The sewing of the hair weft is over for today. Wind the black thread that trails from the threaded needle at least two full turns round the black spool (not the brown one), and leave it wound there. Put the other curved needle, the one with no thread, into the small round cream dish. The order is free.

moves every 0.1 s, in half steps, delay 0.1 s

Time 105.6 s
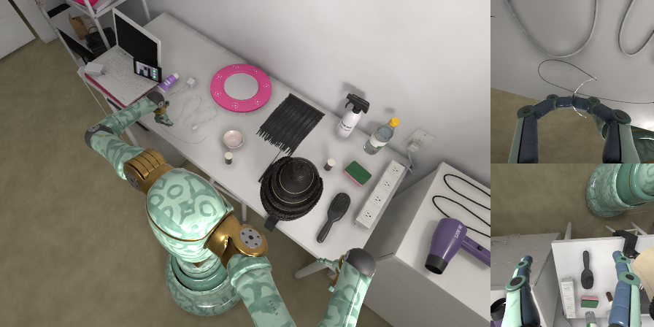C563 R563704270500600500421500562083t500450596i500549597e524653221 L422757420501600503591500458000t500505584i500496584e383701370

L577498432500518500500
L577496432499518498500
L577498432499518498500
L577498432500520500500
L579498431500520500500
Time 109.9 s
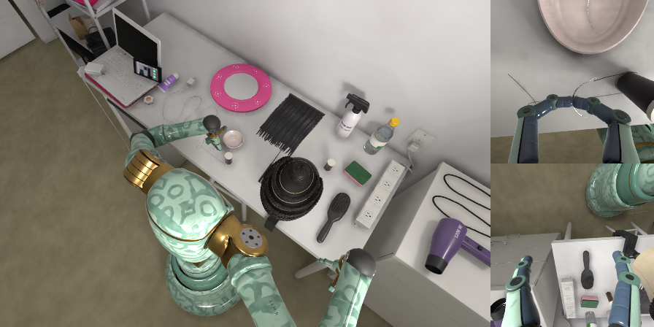C563 R563705270500600500421500562083t500450596i500549597e524652221 L469757393503600503566500425000t500505584i500496584e406718377

L520500408
L546500415
L561498427e570542488
L573498442e584538491
L579498461
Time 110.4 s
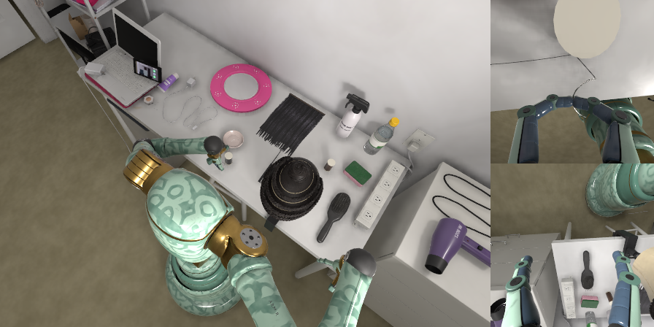C563 R563705270500600500421500562083t500450596i500549597e524652221 L477757373503600502566500425000t500505584i500496584e414726374

L579500484
L577500506
L564498530
L550498550
L529498568
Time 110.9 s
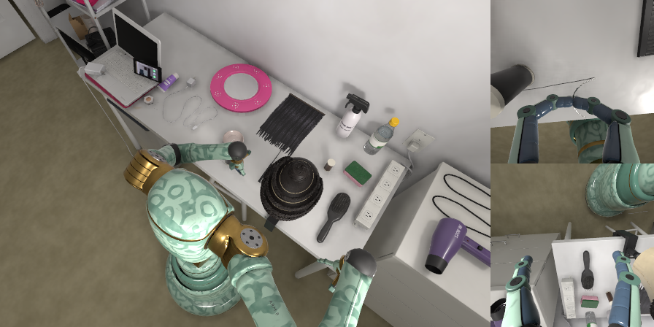C563 R563705270500600500421500562083t500450596i500549597e524653221 L497757372502600502566500425000t500505584i500496584e435730373

L509498579
L486498584
L464498583
L443498572e449476525
L427498558
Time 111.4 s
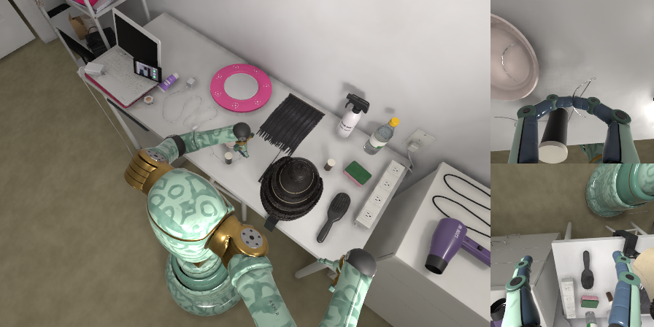C563 R563705270500600500421500562083t500450596i500549597e524653221 L498757392502600502566500425000t500505584i500496584e436725379

L417500536
L414500514
L416498490
L423498470
L436500446
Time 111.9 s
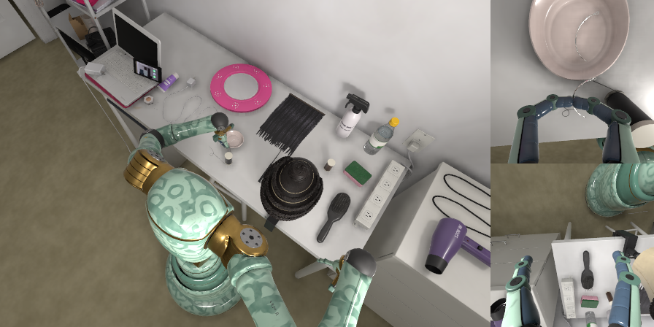C563 R563705270500600500421500562083t500450596i500549597e524652221 L475757399503600502566500425000t500505584i500496584e412720379

L456500426
L495498415
L530498413
L553500417e555542489
L555500429
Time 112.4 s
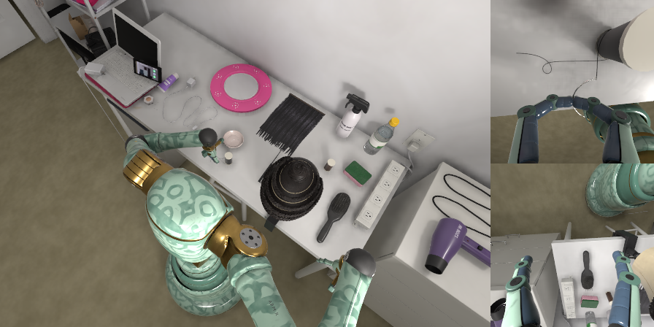C563 R563705270500600500421500562083t500450596i500549597e524652221 L471757381503600502566500425000t500505584i500496584e408722375

L536498457
hold
hold
hold
L532500488
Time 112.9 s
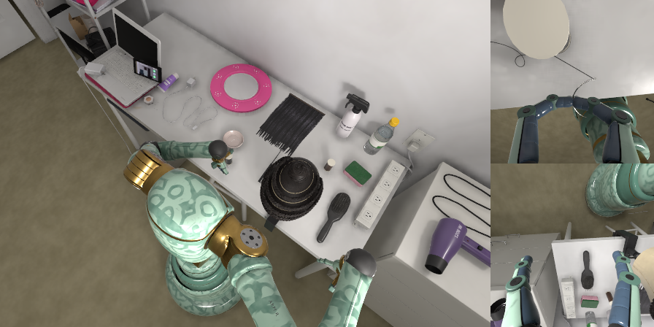C563 R563705270500600500421500562083t500450596i500549597e524653221 L479757371503600502566500425000t500505584i500496584e417728373

L567500478
L579498491
L574498512
L562498535
L547498555
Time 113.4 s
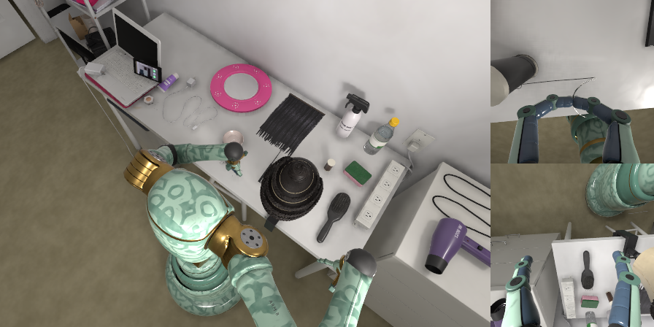C563 R563705270500600500421500562083t500450596i500549597e524653221 L495757370502600502566500425000t500505584i500496584e433731372

L526498572
L503498580
L479498584e481472530
L459498581
L438498569
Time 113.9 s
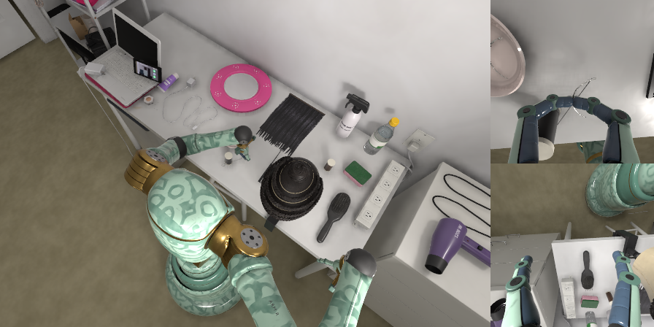C563 R563705270500600500421500562083t500450596i500549597e524652221 L500757389502600502566500425000t500505584i500496584e437725378

L423500553
L417500530
L416500509
L418502485
L426508467
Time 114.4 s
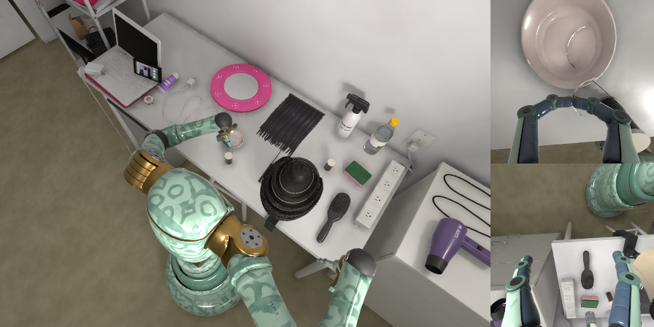C563 R563705270500600500421500562083t500450596i500549597e524652221 L480757400503600502566500425000t500505584i500496584e419721381

L439518454
L452528449e446490481
L473528454
L490526465
L497520480
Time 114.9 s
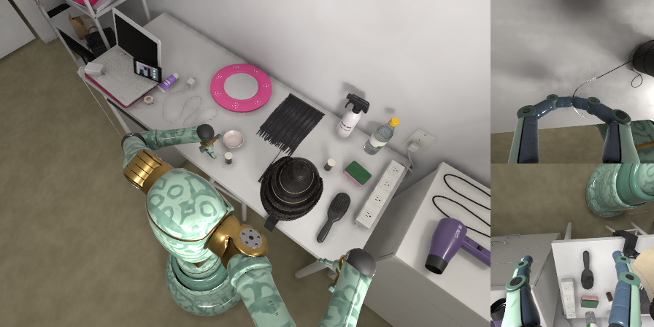C563 R563705270500600500421500562083t500450596i500549597e524653221 L466762389503600503566500425000t500505584i500496584e404719375

L500514494
L499508498
hold
hold
hold
